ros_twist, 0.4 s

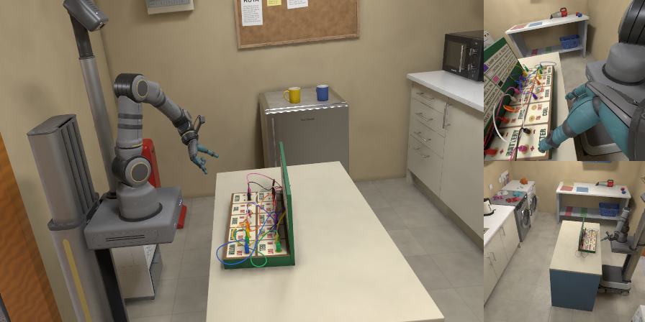R 303 160 193, 74 -14 -66, -42 -86 -29, 59, tips 13 -10 103, 13 86 105, 5 37 63. Base. Camera 448 -1255 756, -2 93 -37, 100 -2 -9

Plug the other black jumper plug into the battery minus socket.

finished: true
